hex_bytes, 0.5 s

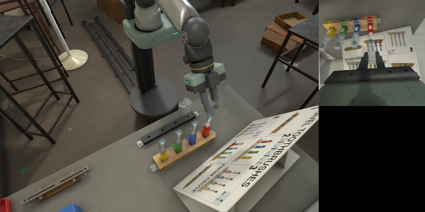R 132 490 381, 25 87 -43, 87 0 50, 21. Camera 688, -4 78 62, 100 6 0

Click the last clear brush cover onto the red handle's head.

9447FAA40800800800FFF
